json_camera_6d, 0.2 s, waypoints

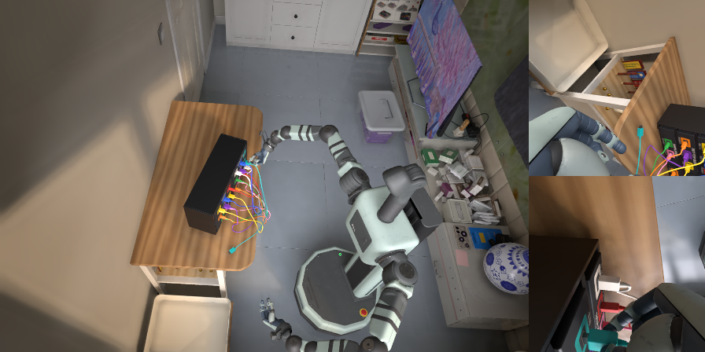R -82 -75 1897, -89 39 -23, 14 72 68, 0, tips 6 31 103, 14 49 106, 5 37 52, -9 36 47. L 5 509 1429, -24 -90 36, 57 -44 -70, 15, tips 12 -20 105, 13 -59 106, 6 -37 62, -8 -34 55. Base. Camera 1658, 5 -55 -83
{"right": {"position": [-0.082, -0.075, 1.897], "rotation": [-0.432, -0.578, 0.692, 0.139, 0.716, 0.684], "gripper": 0.000, "thumb": [0.006, 0.031, 0.103], "index": [0.014, 0.049, 0.106], "middle": [0.005, 0.037, 0.052], "ring": [-0.009, 0.036, 0.047]}, "left": {"position": [0.005, 0.509, 1.429], "rotation": [-0.789, -0.036, -0.614, 0.565, -0.436, -0.700], "gripper": 0.015, "thumb": [0.012, -0.020, 0.105], "index": [0.013, -0.059, 0.106], "middle": [0.006, -0.037, 0.062], "ring": [-0.008, -0.034, 0.055]}, "base": [0.000, 0.000, 0.000]}

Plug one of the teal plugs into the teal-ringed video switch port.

{"right": {"position": [-0.083, -0.075, 1.896], "rotation": [-0.434, -0.578, 0.691, 0.136, 0.716, 0.685], "gripper": 0.001, "thumb": [0.014, 0.045, 0.099], "index": [0.016, 0.030, 0.098], "middle": [0.005, 0.037, 0.052], "ring": [-0.009, 0.036, 0.047]}, "left": {"position": [0.004, 0.509, 1.429], "rotation": [-0.788, -0.036, -0.614, 0.566, -0.435, -0.701], "gripper": 0.015, "thumb": [0.012, -0.020, 0.105], "index": [0.013, -0.059, 0.106], "middle": [0.006, -0.037, 0.063], "ring": [-0.008, -0.034, 0.056]}, "base": [0.000, 0.000, -0.001]}
